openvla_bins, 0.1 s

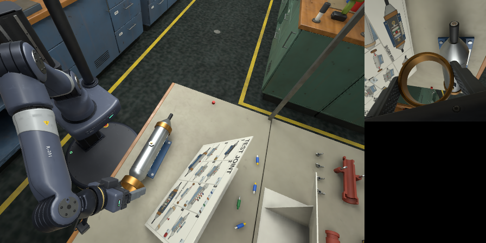R -165 213 576, 44 11 89, -89 -11 45, 79. Base. Camera 785, 8 -56 -83

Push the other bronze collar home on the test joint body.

122 137 130 136 119 134 170 128 128 128
